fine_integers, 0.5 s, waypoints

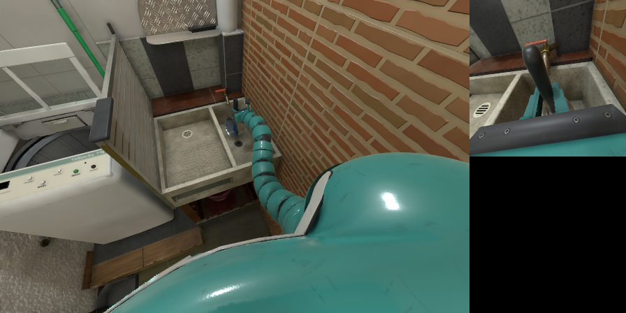R 873 -294 221, 94 17 -30, 18 -98 0, 20. Camera 151 -28 850, 53 -19 -83, -34 -94 0
87255,-29389,22071,-24439,-2219,-17926,2032

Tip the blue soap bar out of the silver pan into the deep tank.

86955,-26152,21920,-24742,-6489,-19479,0
